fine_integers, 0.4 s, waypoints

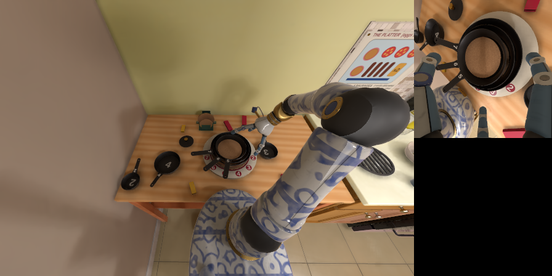R 447 -49 158, 1 53 -85, 0 -85 -53, 142, tips 0 -87 144, 76 44 143, -76 43 143. Base. Head 0 52. Camera 16 151 706, 62 0 -78, 0 -100 0
44711,-4864,15779,-25820,28,-138,14210,0,-8676,14354,7636,4425,14322,-7574,4347,14344,0,0,0,-5,9014

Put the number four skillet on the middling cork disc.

42458,10914,15826,-27818,-970,-284,14210,0,-9242,14065,8098,4658,14087,-8058,4687,14091,2,-9,-2,-9,9014
